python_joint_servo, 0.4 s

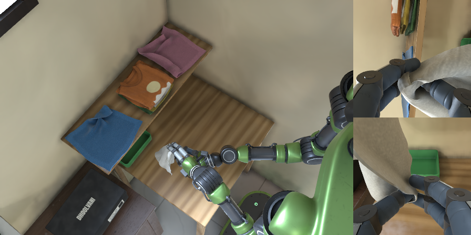R joints -34 -5 92 59 -20 40, 561 80 980, 94 17 -29, 18 -98 0, 0, tips 0 -4 146, 12 5 147, -12 3 147. L joints -10 -12 136 4 -83 -2, 547 118 1170, 96 -25 -13, -13 0 -99, 0, tips 0 8 144, 12 1 146, -12 -2 146. Torso joints 737. Base. Camera 187 497 2493, 29 -34 -90, -81 -58 -4
right.servo_j([-0.601, -0.094, 1.610, 1.022, -0.342, 0.698])
right.gripper.move(0.000)
right.move_thumb(0.000, -0.004, 0.146)
right.move_index(0.012, 0.005, 0.147)
right.move_middle(-0.012, 0.003, 0.147)
left.servo_j([-0.180, -0.201, 2.382, 0.072, -1.441, -0.037])
left.gripper.move(0.000)
left.move_thumb(0.000, 0.008, 0.144)
left.move_index(0.012, 0.001, 0.146)
left.move_middle(-0.012, -0.002, 0.146)
torso.move(0.737)
base.move(0.000, 0.000, 0.000)

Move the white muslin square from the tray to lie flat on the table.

right.servo_j([-0.529, -0.130, 1.665, 0.939, -0.460, 0.655])
right.move_thumb(0.000, 0.029, 0.123)
right.move_index(0.012, -0.022, 0.131)
right.move_middle(-0.012, -0.023, 0.131)
left.servo_j([-0.195, -0.201, 2.365, 0.064, -1.427, -0.025])
left.move_thumb(0.000, -0.022, 0.125)
left.move_index(0.012, 0.024, 0.131)
left.move_middle(-0.012, 0.020, 0.132)
